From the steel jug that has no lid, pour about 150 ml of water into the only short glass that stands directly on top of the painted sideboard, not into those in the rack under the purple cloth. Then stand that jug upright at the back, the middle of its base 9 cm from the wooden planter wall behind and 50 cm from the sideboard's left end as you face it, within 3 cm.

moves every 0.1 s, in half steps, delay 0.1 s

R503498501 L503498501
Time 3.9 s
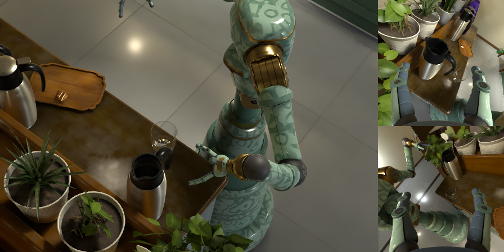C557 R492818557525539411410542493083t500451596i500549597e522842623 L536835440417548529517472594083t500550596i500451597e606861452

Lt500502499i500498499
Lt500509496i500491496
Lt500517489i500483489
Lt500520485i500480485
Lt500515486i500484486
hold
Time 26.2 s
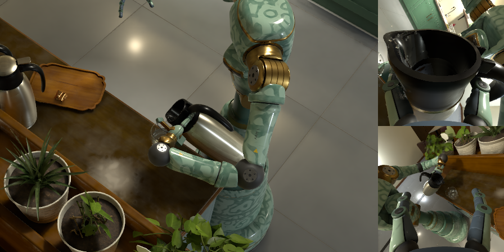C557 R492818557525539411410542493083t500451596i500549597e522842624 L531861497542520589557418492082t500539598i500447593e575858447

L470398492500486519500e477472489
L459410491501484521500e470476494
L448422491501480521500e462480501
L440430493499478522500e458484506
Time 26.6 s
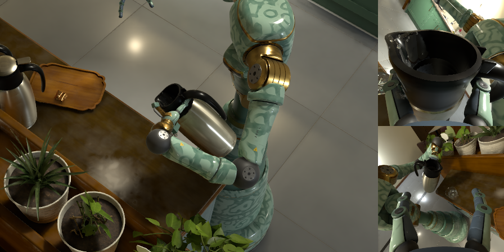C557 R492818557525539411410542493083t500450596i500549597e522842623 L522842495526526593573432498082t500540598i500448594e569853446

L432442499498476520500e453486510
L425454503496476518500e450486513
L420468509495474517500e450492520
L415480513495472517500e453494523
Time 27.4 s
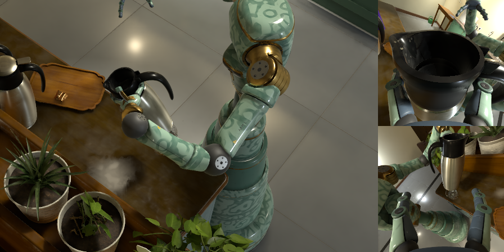C557 R492818557525539411410542493083t500451596i500549597e522842624 L484832498478533592585461534082t500543597i500451595e549849454

L404512527490470514500e457496541
L404516527490470514500e458496542
L406520527492470513500e461498546
L408524528492470513500e464498549
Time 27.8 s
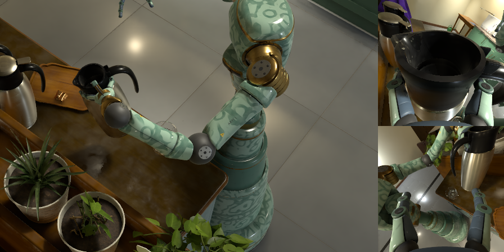C557 R492819557525539411410542493083t500450596i500549597e522842624 L462837503454535582579474555082t500545597i500453596e539849463

L413526524490468514500t500470500e467496550
L418530520490468514500e469498551
L423534516489468512500e472498552
L430540512489468512500t500469501i500561487e476498553
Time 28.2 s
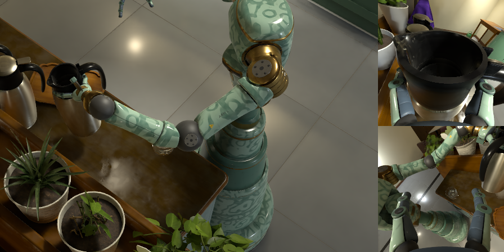C557 R492819557525539411410542493083t500450596i500549597e522842624 L442845507433534566566487574082t500547596i500455597e532849473

L443550505491472512500e484502550
L458558500495478510500i500559488e487506547
L477554500498488505500e492508539
L494540500499494503500e497506527
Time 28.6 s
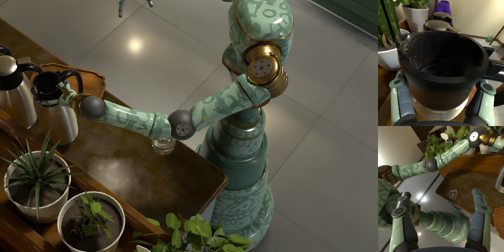C557 R492819557525539411410542493083t500450596i500549597e522842624 L431858508421532553554495584082t500548595i500455597e529851482

L502528499e498502520
L506518498e498500513
L511510496i500557489e504502505
L517504494e508504497
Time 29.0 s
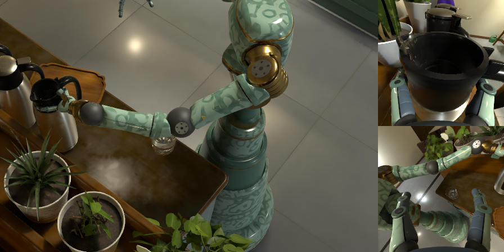C557 R492818557525539411410542493083t500450596i500549597e522842624 L431864507420531552553496584082t500548595i500456597e530853483

L518500491503500501500e508504493
L516500492e508504493
L511500496e504502499
Le501498502
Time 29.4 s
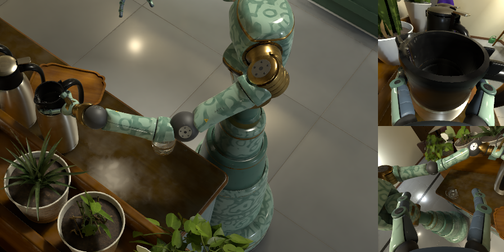C557 R492818557525539411410542493083t500450596i500549597e522842624 L433864506420530552553496584082t500548595i500456597e532855481

hold
hold
L504504499502500506500t500474503i500544497
L504508499t500491503i500515503
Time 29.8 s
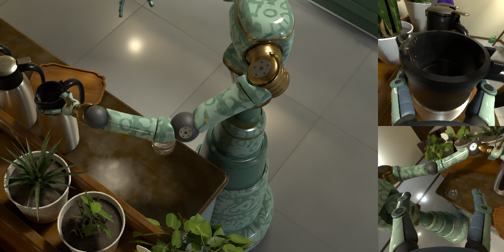C557 R492818557525539411410542493083t500450596i500549597e522842624 L434864506420528552554496584082t500549595i500456598e532855481

Lt500501500i500498500
Lt500502500i500496499
Lt500503500i500494498
Lt500505498i500489495
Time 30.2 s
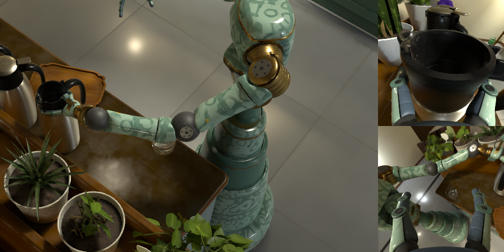C557 R492819557525539411410542493083t500451596i500549597e522842623 L434865506419528552554496584083t500555593i500453597e532855482

Li500492496
L504502499t500499500
Li500498499
Lt500496502
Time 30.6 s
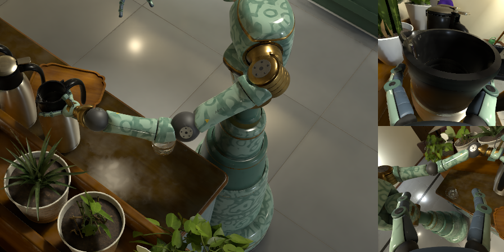C557 R492818557525539411410542493083t500450596i500549597e522842623 L434865506419527552554496584083t500559590i500446594e532855482

Lt500496503
Lt500499500i500496497
L509500495
L516500490
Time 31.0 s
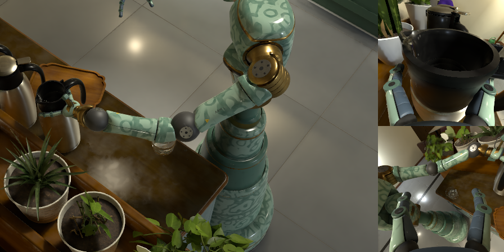C557 R492818557525539411410542493083t500451596i500549597e522842623 L434865506419528552554496584083t500559590i500443592e532856481

L529498481
L543494472e533516455
L555490464t500497502i500499500
L563486461t500498502
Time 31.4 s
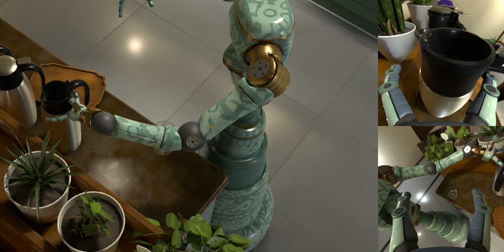C557 R492818557525539411410542493083t500450596i500549597e522842624 L441864500419528552553496585083t500558590i500441591e539859472

L565480462t500501500
L561472464
L557466463
L550464468
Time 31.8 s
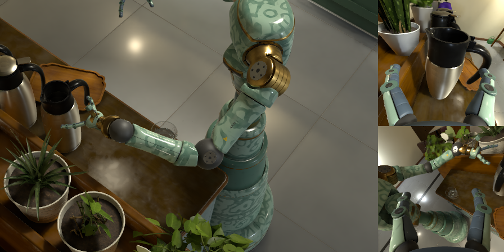C557 R492818557525539411410542493083t500450596i500549597e522842624 L454859492419528552553496584083t500559590i500441591e551860461

L539470478
L525478487
L513488493
hold
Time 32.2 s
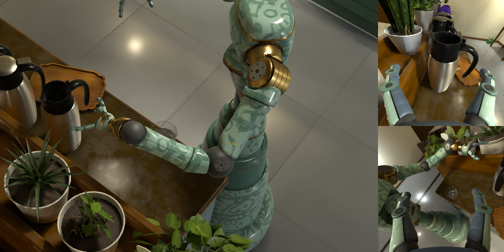C557 R492818557525539411410542493083t500450596i500549597e522842624 L460854489419528552553496584083t500559590i500441591e555859456

hold
hold
hold
hold
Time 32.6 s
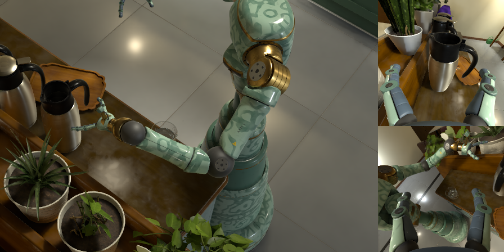C557 R492818557525539411410542493083t500450596i500549597e522842624 L460854489419528552554496584083t500559590i500441591e555858456

L502498499
hold
hold
hold
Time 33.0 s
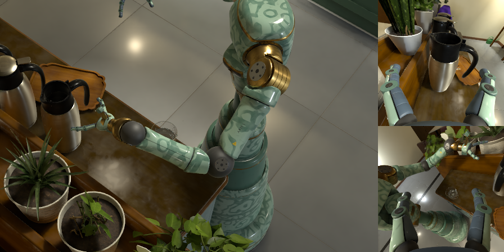C557 R492818557525539411410542493083t500451596i500549597e522842624 L460854489419528552554496584083t500559590i500441591e555858456

hold
hold
hold
hold
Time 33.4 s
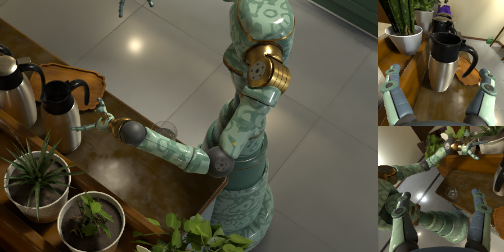C557 R492818557525539411410542493083t500450596i500549597e522842624 L460854489419528552554496584083t500559590i500441591e555858456

hold
hold
hold
hold
